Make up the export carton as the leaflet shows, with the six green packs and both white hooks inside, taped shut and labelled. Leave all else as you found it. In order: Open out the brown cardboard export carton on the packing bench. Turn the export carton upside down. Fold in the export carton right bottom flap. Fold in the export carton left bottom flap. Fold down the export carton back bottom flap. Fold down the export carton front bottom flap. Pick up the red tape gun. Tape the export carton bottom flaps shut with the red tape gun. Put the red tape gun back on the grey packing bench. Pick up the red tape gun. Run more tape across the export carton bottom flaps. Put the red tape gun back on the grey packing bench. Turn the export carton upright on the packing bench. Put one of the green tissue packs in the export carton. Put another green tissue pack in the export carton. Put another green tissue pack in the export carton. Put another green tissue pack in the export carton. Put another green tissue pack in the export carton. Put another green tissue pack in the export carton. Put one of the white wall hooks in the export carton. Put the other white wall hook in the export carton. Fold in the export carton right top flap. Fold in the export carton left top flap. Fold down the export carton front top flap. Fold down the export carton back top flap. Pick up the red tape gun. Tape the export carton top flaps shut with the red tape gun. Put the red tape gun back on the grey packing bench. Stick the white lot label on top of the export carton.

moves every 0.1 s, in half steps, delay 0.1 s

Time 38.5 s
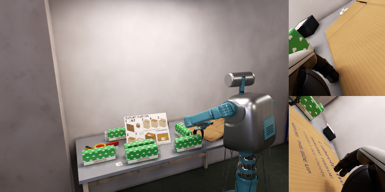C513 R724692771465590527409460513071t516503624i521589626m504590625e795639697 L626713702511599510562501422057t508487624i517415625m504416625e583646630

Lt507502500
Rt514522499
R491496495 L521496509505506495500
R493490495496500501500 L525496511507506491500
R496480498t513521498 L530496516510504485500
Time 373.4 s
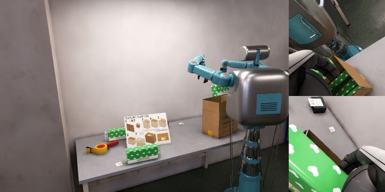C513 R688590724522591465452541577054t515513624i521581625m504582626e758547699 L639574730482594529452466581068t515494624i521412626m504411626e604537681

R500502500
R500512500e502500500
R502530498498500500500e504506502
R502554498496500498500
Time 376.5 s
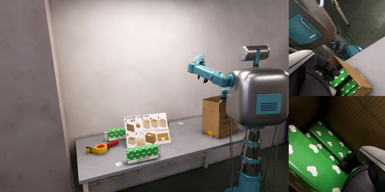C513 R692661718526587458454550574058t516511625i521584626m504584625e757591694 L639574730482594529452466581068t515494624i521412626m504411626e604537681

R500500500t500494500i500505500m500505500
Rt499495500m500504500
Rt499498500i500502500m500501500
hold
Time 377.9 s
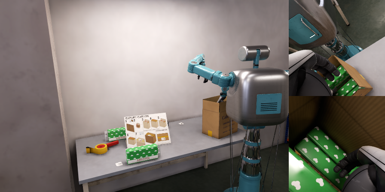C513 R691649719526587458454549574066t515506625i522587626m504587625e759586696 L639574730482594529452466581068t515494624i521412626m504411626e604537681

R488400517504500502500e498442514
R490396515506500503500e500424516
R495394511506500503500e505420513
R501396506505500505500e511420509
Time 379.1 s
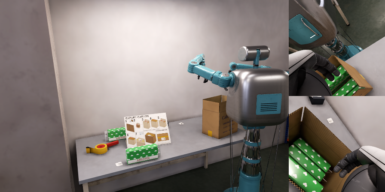C513 R710596723521592466452540578066t515506625i522587626m504587625e781555700 L639574730482594529452466581068t515494624i521412626m504411626e604537681

R604476492e590488470
R604474490
R604474490
R602474492
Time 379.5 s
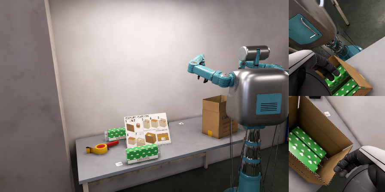C513 R733590721521592466452540578066t515506625i522587626m504587625e801553694 L639574730482594529452466581068t515494624i521412626m504411626e604537681

R602474492
R604474490
R604474490
R602474490e559496444
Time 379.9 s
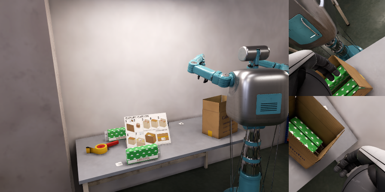C513 R755585719521592466452540578066t515506625i522587626m504587625e818553685 L639574730482594529452466581068t515494624i521412626m504411626e604537681

R602474490e553494444
R602474492e549494441
R602474492e541496446
R598476491
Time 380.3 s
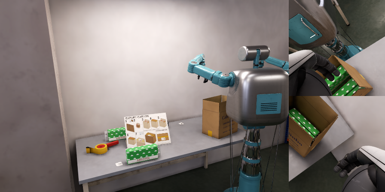C513 R777579717521592466452540578066t515506625i522587626m504587625e830552672 L639574730482594529452466581068t515494624i521412626m504411626e604537681

R589476492
R567482494
R543488495
R520496498
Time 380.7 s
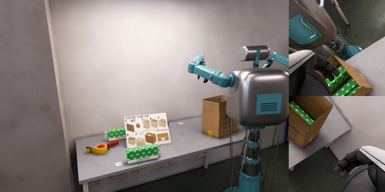C513 R796574715521591466452540578066t515506625i522587626m504587625e836553663 L639574730482594529452466581068t515494624i521412626m504411626e604537681

hold
R500500500
hold
B500501501
B499507506
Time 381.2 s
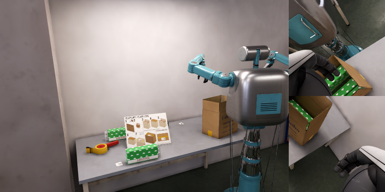C513 R799574715521591465452541578066t515506625i522587626m504587625e837553662 L639574730482594529452466581068t515494624i521412626m504411626e604537681

B498519517
B496533529
B494545540
B493553547
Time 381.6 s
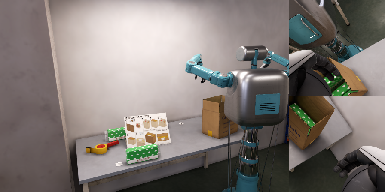C513 R787574719523591466448541575066t515506625i522587626m504587625e826553667 L627573726480594528448465578068t515494624i521412626m504411626e593537674

B492558551
B492559553
B492557552
B493551547
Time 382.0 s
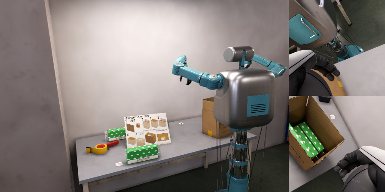C513 R744574725528591470437541566066t515506625i522587626m504587625e792553681 L585574707477594525436466569068t515494624i521412626m504411626e561537651

B494543539
B495533530
B497520518
B500508508
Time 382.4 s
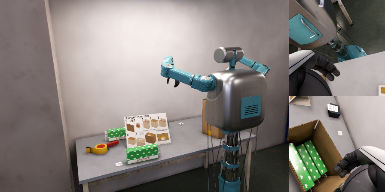C513 R710573725532591474430541558066t515506625i522587626m504587625e764553687 L554574687474594522428466560068t515494624i521412626m504411626e538537629

B503508508
B505519518
B508533531
B510546542
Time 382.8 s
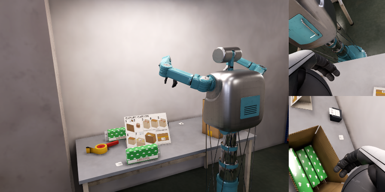C513 R703574727532591475427540555066t515506625i522587626m504587625e755553690 L549573683472594521426465558068t515494624i521412626m504411626e532537624

B512554550
B512558554
B512559554
B512556552
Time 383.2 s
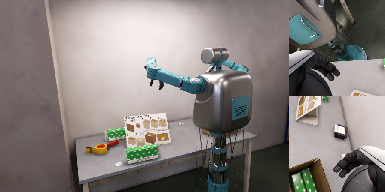C513 R659574728536591480420541544066t515506625i522587626m504587625e719553700 L513574662470594517418466546068t515494624i521412626m504411626e507537601

B511550547
B509541539
B507530529
B504517517
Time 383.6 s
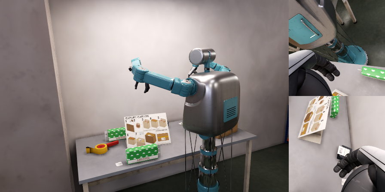C513 R617573722539591486415541532066t515506625i522587626m504587625e681553705 L482574636468594512412466534068t515494624i521412626m504411626e486537576

B502507507
B505508508
B512519519
B519531532
